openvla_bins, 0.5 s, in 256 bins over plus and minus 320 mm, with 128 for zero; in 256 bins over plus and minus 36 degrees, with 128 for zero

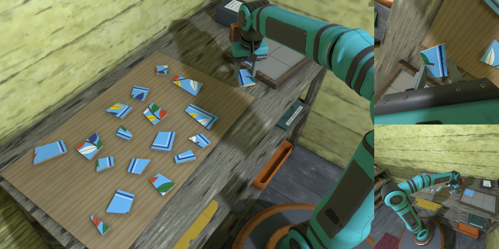R 199 -175 1174, -1 65 76, -99 12 -12, 48. Camera 856, 0 -65 -76

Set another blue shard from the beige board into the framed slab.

153 110 150 129 65 54 101
